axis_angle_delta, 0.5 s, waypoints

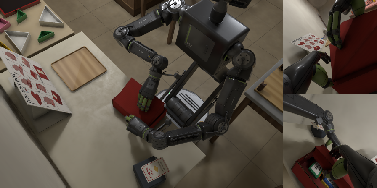R 432 28 110, 20 9 -98, 88 43 22, 60, tips 16 17 125, 21 92 125, 4 91 125, -12 88 121, -26 86 110. L 545 52 49, -4 -39 -92, -18 91 -37, 59, tips 15 -10 125, 24 -84 125, 7 -84 125, -10 -40 65, -21 -39 59. Base. Camera 881 418 1171, -37 -37 -85, -76 65 5

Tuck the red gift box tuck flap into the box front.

right position: -0.3 -0.2 -0.8; rotation: -0.47 0.88 0.03 2.5; gripper: 6.2; thumb: -0.3 -1.3 -0.1; index: 0.0 -0.5 0.0; middle: 0.1 -0.2 0.1; ring: 0.0 0.0 0.0; little: -0.1 0.3 -0.1
left position: 0.0 0.0 0.0; gripper: 6.0; thumb: 0.0 0.1 0.0; index: 0.0 0.0 0.0; middle: 0.0 0.0 0.0; ring: 0.0 0.0 0.1; little: 0.0 0.0 0.0
base: 0.0 0.0 0.0
